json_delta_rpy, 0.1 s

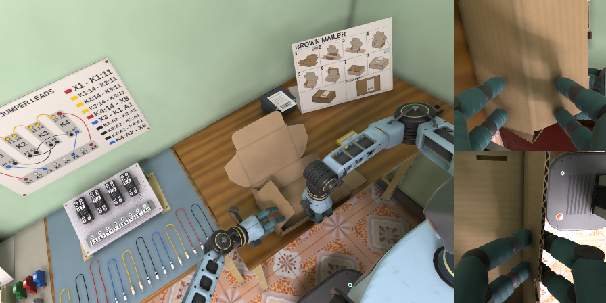R 336 -20 48, -4 0 -100, -100 1 4, 0, tips 19 -4 130, 19 8 131, -19 7 131, -19 -5 129. L 385 113 77, 7 -85 -52, -17 -53 83, 48, tips 19 32 131, 19 -32 131, -19 -32 131, -19 35 131. Base. Camera 105 281 888, 59 -18 -79, -50 -85 -18

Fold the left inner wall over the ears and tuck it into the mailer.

{"right": {"grip": 0.01}, "left": {"position": {"x": 0.5, "y": 0.0, "z": -1.0}, "rotation": {"roll": 0.4, "pitch": 0.0, "yaw": -0.2}}}
